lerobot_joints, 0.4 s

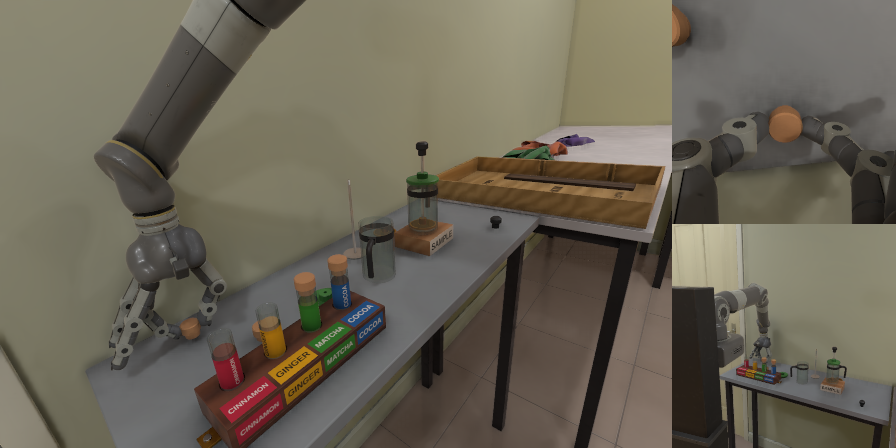R joints 6 79 24 56 -47 60 -66, 763 65 41, 0 0 -100, 36 93 0, 25, tips 0 -24 175, 30 108 170, 0 24 178, -30 109 169. Torso joints 931. Base. Camera 250 297 382, 56 -75 -36, -82 -56 -10
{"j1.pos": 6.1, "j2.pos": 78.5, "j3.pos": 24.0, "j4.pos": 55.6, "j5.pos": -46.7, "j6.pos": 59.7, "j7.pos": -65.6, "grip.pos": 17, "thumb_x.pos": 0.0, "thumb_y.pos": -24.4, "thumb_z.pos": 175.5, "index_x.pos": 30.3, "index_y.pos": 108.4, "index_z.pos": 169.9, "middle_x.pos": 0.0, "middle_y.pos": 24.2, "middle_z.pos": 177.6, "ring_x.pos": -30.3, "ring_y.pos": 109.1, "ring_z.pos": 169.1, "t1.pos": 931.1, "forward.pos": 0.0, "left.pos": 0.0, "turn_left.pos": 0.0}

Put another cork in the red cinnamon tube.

{"j1.pos": 7.2, "j2.pos": 65.2, "j3.pos": 23.0, "j4.pos": 73.1, "j5.pos": -43.5, "j6.pos": 54.8, "j7.pos": -50.0, "grip.pos": 7, "thumb_x.pos": 0.0, "thumb_y.pos": -10.4, "thumb_z.pos": 170.0, "index_x.pos": 30.3, "index_y.pos": 101.3, "index_z.pos": 173.2, "middle_x.pos": 0.0, "middle_y.pos": 1.0, "middle_z.pos": 168.2, "ring_x.pos": -30.3, "ring_y.pos": 99.3, "ring_z.pos": 174.6, "t1.pos": 931.0, "forward.pos": 0.0, "left.pos": 0.0, "turn_left.pos": 0.0}
